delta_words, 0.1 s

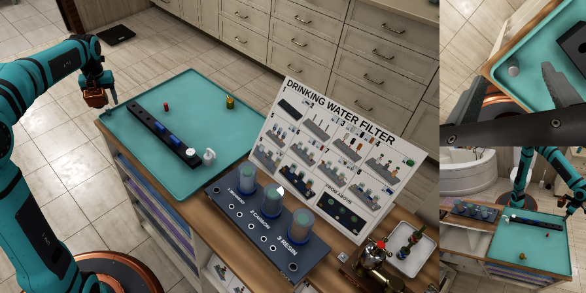R -448 776 937, 0 100 0, 98 0 20, 69. Camera 844, -2 74 67, 100 3 0

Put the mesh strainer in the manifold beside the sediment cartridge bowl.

R down 3 near 1 tipaway 0
